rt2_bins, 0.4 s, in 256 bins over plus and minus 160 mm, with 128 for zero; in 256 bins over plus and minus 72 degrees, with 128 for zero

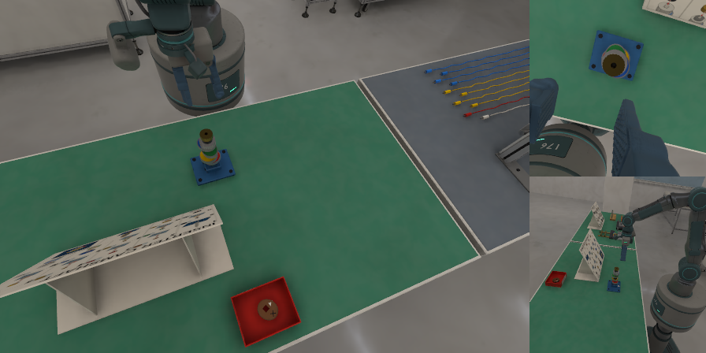R 393 -231 280, 0 0 -100, -32 -95 0, 55. Base. Camera 828 -401 746, -33 34 -88, 62 78 7

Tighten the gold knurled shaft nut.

0 124 131 135 128 128 128 100 128 128 128
